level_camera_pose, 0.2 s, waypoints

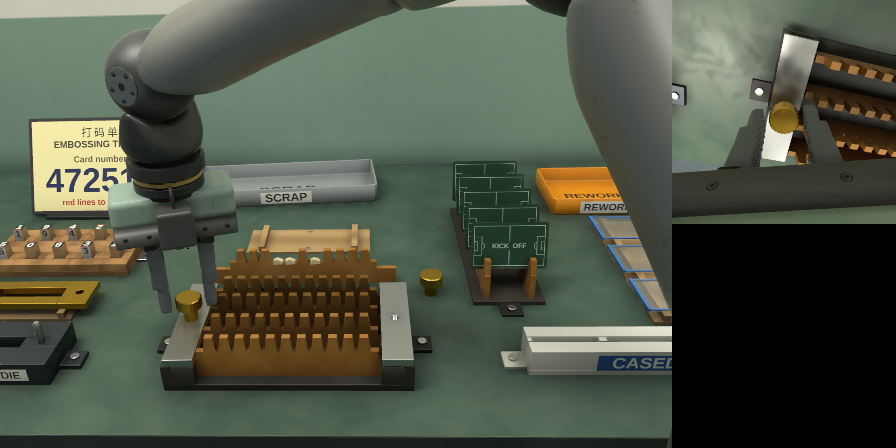R -161 374 565, 0 100 0, 96 0 27, 33. Camera 1239, -1 47 88, 100 3 0
R460593391500600500596500527033

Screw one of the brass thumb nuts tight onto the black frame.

R460594391500600500572500570034
